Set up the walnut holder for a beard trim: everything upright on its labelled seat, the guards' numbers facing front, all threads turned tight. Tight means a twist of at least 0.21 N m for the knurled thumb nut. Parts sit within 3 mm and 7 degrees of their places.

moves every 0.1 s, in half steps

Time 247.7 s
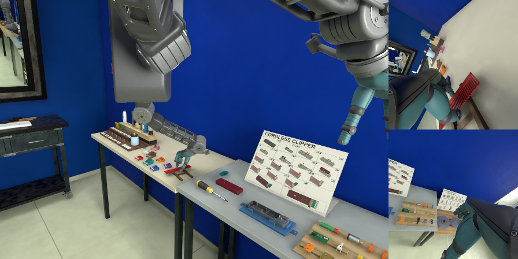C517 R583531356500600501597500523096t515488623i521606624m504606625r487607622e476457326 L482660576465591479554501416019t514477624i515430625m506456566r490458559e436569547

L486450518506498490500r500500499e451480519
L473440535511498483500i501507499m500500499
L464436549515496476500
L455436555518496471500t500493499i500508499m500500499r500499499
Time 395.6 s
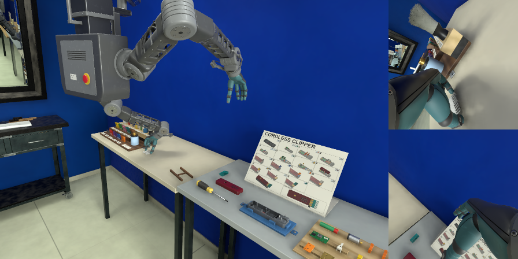C517 R548547536499600501558500581096t515488623i521606624m504606625r487607622e487472444 L423663644472593475566500425033t515486624i515421626m506456573r490460565e378576606

hold
Lt501489499i501510499m500500497r500500497e498496509
L500500500m500500497r500500497
Li501510499m500500497
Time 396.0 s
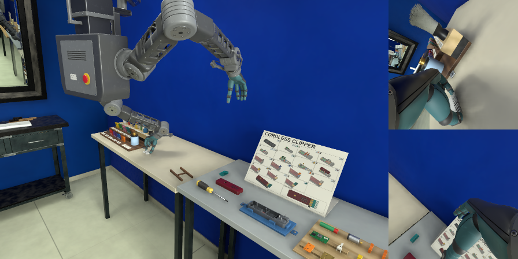C517 R548547536499600501558500581096t515488623i521606624m504606625r487607622e487472444 L423662645472593475566500425027t515483624i516424625m506456569r490460561e377576608

Lt501489499m500500497r500500497
L500492498
L498482500m500500497r500499497
L491464506503500497500
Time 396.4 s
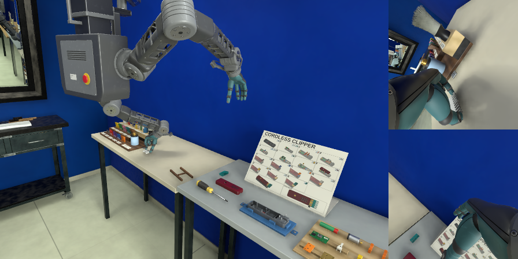C517 R548547536499600501558500581096t515488623i521606624m504606625r487607622e487472443 L423660645472593476566500425027t515482624i516424626m506456566r490459557e376576608

L481446517505500493500i500510498m500500497
L465434526508498490500m500499498r500499499
L451428538511498485500
L442424544512498483500
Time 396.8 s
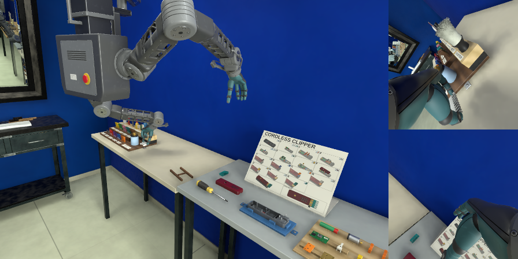C517 R548547536499600501558500581096t515488623i521606624m504606625r487607622e487472443 L415646651481597482566499425027t515482625i515424625m506455563r490458556e359580612

L436422545514498482500m500500499r500498499
L437422547514498482500
L437426549514498482500
L432436552516498480500
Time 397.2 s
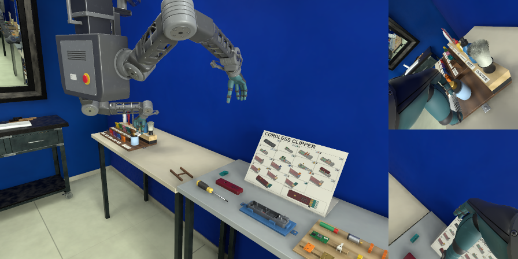C517 R548547536499600501558500581096t515488623i521606624m504606625r487607622e487472443 L403630661494600492567498426027t515482625i515424625m507455562r490456555e338579616

L427446558517496478500
L420462561519496477500
L418474564519496475500e395464497
L414484563521498475500e394458493
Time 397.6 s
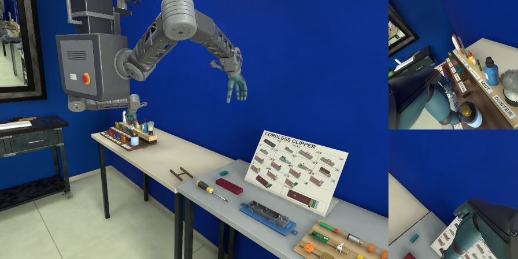C517 R548547536499600501558500581096t515488623i521606624m504606625r487607622e487472443 L387623675512599506568496427027t515482625i515424625m507455562r490456555e317574617

L414486565521498475500e399454488
L418488562521498475500e408454484
L424488561519496475500e420452483
L441492546514498480500e442462487
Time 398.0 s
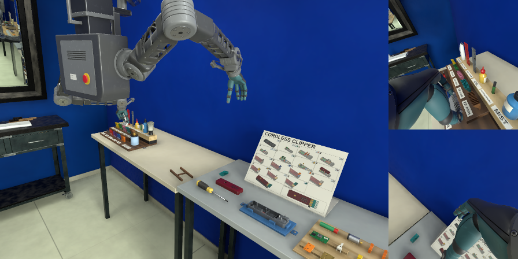C517 R548547536499600501558500581096t515488623i521606624m504606625r487607622e487472443 L371620688529594520569494428027t515482625i515424625m507455562r490456555e298564614

L462496529509498488500e463474492
L483498514
Lt500490498i502510499
L500500500502500500500
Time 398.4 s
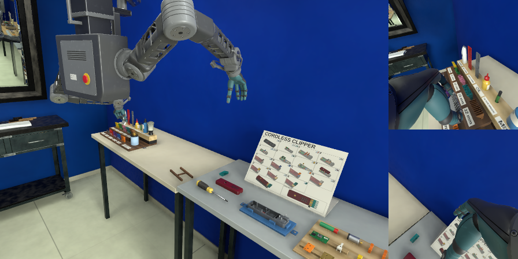C517 R548547536499600501558500581096t515488623i521606624m504606625r487607622e487473443 L368620691532592522569493428027t515482624i515424625m507455562r490456555e293561613

hold
hold
hold
R500510500e500508500 L500510500e500510500
R500526500e500526500 L500526500e500526500
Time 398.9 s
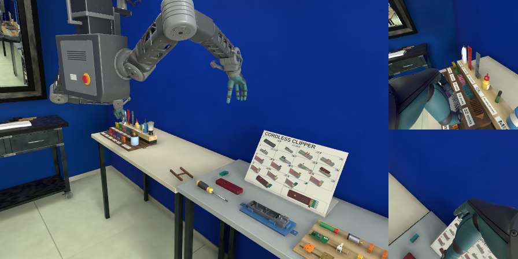C517 R548547536499600501558500581096t515488623i521606624m504606625r487607622e487473444 L368620691532592523569494428027t514482624i516424625m507455562r490456555e293561613

R500544500e500540500 L500544500e502542500
R500552500e502546500 L500552500e502548500
R500552500e502546502 L500552500e502548498
R500544500e500544500 L500544500e500544500
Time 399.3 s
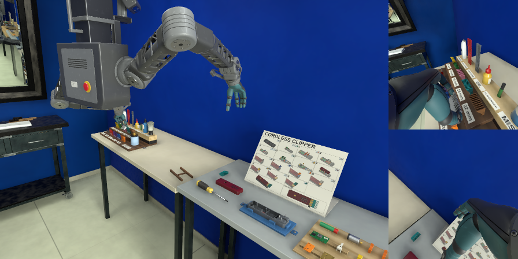C517 R548557536499600501558500581096t515488623i521606624m504606625r487607622e488482444 L368630691532592523569494428027t514482624i516424625m507455562r490456555e294570613

R500530500e498540498 L498530500e497538503
R500512500e498524498 L500514500
R500502500
hold
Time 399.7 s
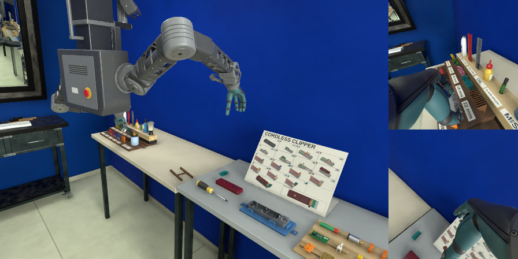C517 R548561536500600501558500581096t515488623i521606624m504606625r487607622e487487443 L368634691532592523569494428027t514482624i516424625m507455562r490456555e293575613

L500502500
hold
L497500503
L488500509502500498500
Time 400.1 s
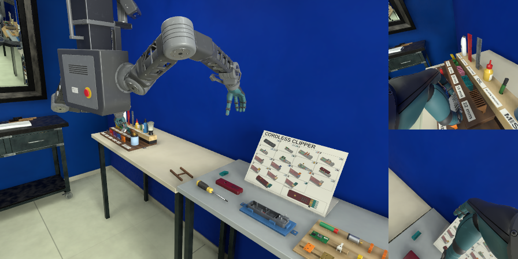C517 R548561536499600501558500581096t515488623i521606624m504606625r487607622e487487443 L368634691533592523569494428027t514482624i516424625m507455562r490456555e293575613

L472502521506500492500
L449506538513498485500
L432508550516498480500
L423506559519498475500e461466480
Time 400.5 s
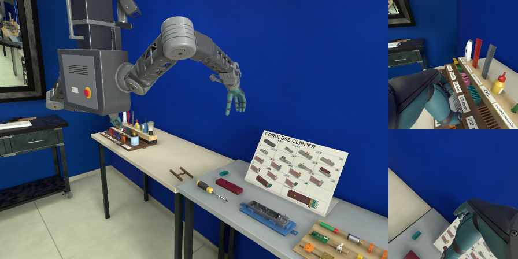C517 R548561536499600501558500581096t515488623i521606624m504606625r487607622e487487443 L357635700542585531569492428027t514482624i516424625m507455562r490456555e287571610

L420506561521496475500t502490499i500510499e467474481
L418508564521496475500
L418508564519498475500
L418508564521498475500
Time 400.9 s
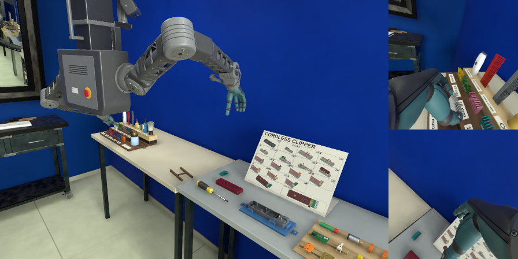C517 R548561536499600501558500581096t515488623i521606624m504606625r487607622e487487443 L341636714556571543568490428027t515482624i515424626m507455562r490456555e282567606

L418508564521496475500
L420512561521496475500e518530490
L420512563521496475500
L422518563521496475500
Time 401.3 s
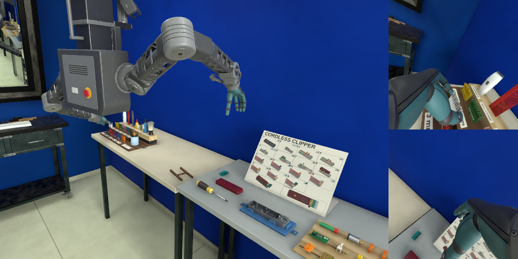C517 R548561536499600501558500581096t515488623i521606624m504606625r487607622e487487443 L324638728567553553568488427027t515482624i515424626m507455562r490456555e285573605

L427524560519496477500
L441534548516496480500
L457538536511498485500
L478534519506498492500
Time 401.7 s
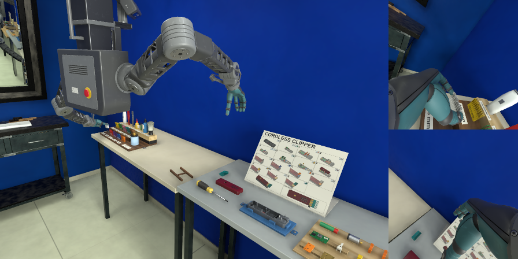C517 R548561536499600500558500581096t515488623i521606624m504606625r487607622e487487443 L313644737572538558567486427027t515482624i515424626m507455562r490456555e297580612

L492520510t499490498
L498512502
hold
hold
hold
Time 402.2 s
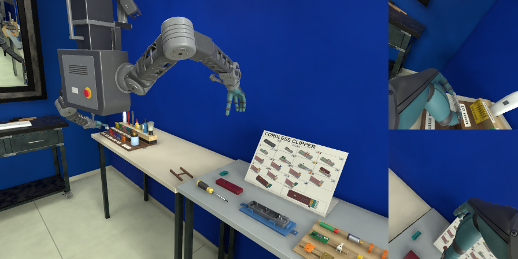C517 R548561536499600500558500581096t515488623i521606624m504606625r487607622e487487443 L313646738571538559567486427027t514482624i515424626m507455562r490456555e300581614

hold
L502504500502500500500
L504508499
L504512499
L502512502
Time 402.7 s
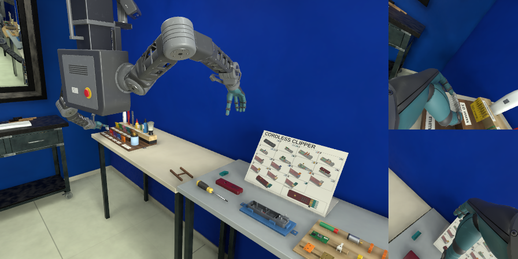C517 R548561536499600501558500581096t515488623i521606624m504606625r487607622e487487443 L313648737572537559567487427027t514482624i515424626m507455562r490456555e302582614

L503508503
L505504505t501491499
L507502503
L508502498
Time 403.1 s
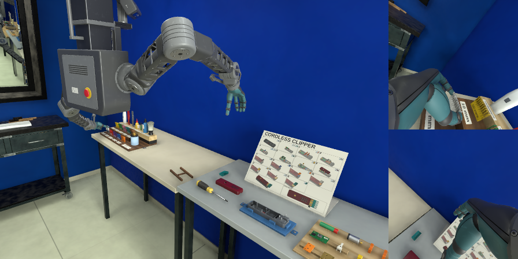C517 R548561536499600501558500581096t515488623i521606624m504606625r487607622e487487443 L314649738572537559567487427027t514482624i515424626m507455562r490456555e304582616

L505504495502500502500
L503508493505500505500
L505510495508500508500
L505510495510498510500
